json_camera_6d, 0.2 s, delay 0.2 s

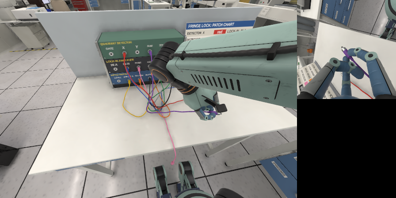R 233 43 356, 73 52 43, -66 42 62, 19, tips 0 28 102, 11 5 145, -11 5 145. Base. Head -9 49. Camera 1276, 0 -66 -75
{"arm": {"position": [0.233, 0.043, 0.356], "rotation": [-0.145, 0.743, -0.653, -0.665, 0.416, 0.620], "gripper": 0.019, "thumb": [0.000, 0.028, 0.102], "index": [0.011, 0.005, 0.145], "middle": [-0.011, 0.005, 0.145]}, "base": [0.000, 0.000, 0.000], "head": [-0.150, 0.851]}

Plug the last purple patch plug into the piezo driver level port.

{"arm": {"position": [0.167, -0.013, 0.326], "rotation": [0.443, 0.668, -0.598, -0.626, 0.708, 0.327], "gripper": 0.004, "thumb": [0.000, 0.028, 0.102], "index": [-0.003, 0.005, 0.138], "middle": [0.003, 0.004, 0.138]}, "base": [0.000, 0.000, 0.000], "head": [-0.153, 0.851]}
